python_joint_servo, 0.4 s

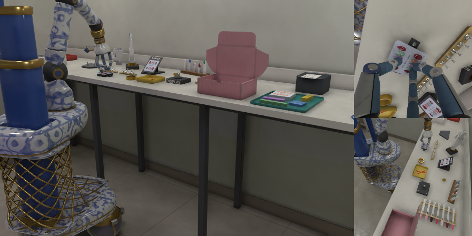R joints 42 11 43 112 -16 50 32, 489 -48 843, 18 -8 -98, 90 -39 20, 19, tips 0 -35 147, 7 4 147, -7 4 147. Torso joints 331. Base. Camera -1297 -922 1153, 92 24 -30, 24 -97 -1
arm.servo_j([0.735, 0.194, 0.743, 1.947, -0.277, 0.880, 0.558])
arm.gripper.move(0.019)
arm.move_thumb(0.000, -0.035, 0.147)
arm.move_index(0.007, 0.004, 0.147)
arm.move_middle(-0.007, 0.004, 0.147)
torso.move(0.331)
base.move(0.000, 0.000, 0.000)

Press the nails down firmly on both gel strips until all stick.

arm.servo_j([0.733, 0.197, 0.741, 1.953, -0.280, 0.871, 0.562])
arm.move_thumb(0.000, -0.037, 0.147)
